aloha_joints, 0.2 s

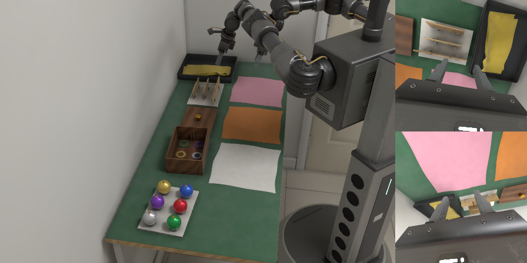R joints 99 -1 -101 71 -66 5 115, 616 49 168, 20 23 -95, -76 65 0, 59. L joints 99 -8 -136 29 -72 28 -1, 735 186 166, 20 23 -95, 75 -66 0, 60. Torso joints 704. Base. Camera -821 1120 1120, 71 -36 -61, -48 -88 -4
[1.731, -0.144, -2.374, 0.498, -1.262, 0.481, -0.012, 0.54, 1.733, -0.019, -1.770, 1.238, -1.145, 0.087, 2.014, 0.54, 0.704, 0.000, 0.000, 0.000]

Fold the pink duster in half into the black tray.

[1.727, -0.104, -2.230, 0.664, -1.275, 0.306, 0.072, 0.57, 1.691, 0.053, -1.761, 1.382, -1.139, 0.000, 2.081, 0.57, 0.704, 0.000, 0.000, 0.000]
